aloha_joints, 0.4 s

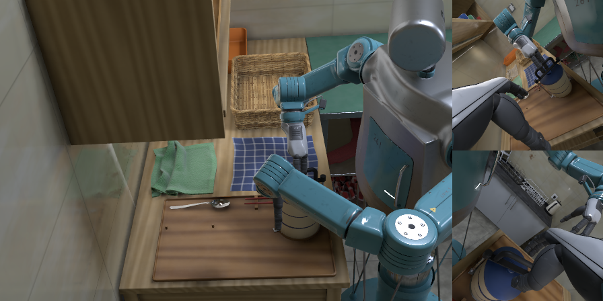R joints 39 40 -31 142 69 -92 3, 322 -116 218, 1 -1 -100, 35 94 0, 58, tips 15 10 125, 21 83 125, 4 83 125. L joints 96 30 -84 91 114 -68 -42, 460 37 273, 0 0 -100, 17 98 0, 96, tips 15 12 123, 21 -104 125, 4 -106 125. Torso joints 336. Base. Camera 805 916 1221, -21 -75 -63, -94 32 -7
[1.672, 0.516, -1.459, 1.581, 1.989, -1.186, -0.740, 1.00, 0.015, 0.012, 0.123, 0.021, -0.104, 0.125, 0.004, -0.106, 0.125, 0.672, 0.705, -0.536, 2.487, 1.202, -1.599, 0.048, 0.60, 0.015, 0.010, 0.125, 0.021, 0.083, 0.125, 0.004, 0.083, 0.125, 0.336, 0.000, 0.000, 0.000]

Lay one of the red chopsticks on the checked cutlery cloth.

[1.672, 0.516, -1.459, 1.581, 1.990, -1.186, -0.740, 1.00, 0.015, 0.012, 0.123, 0.021, -0.105, 0.124, 0.004, -0.106, 0.125, 0.790, 0.681, -0.506, 2.481, 1.306, -1.669, 0.115, 0.60, 0.015, 0.011, 0.124, 0.021, 0.083, 0.125, 0.004, 0.083, 0.125, 0.336, 0.000, 0.000, 0.000]
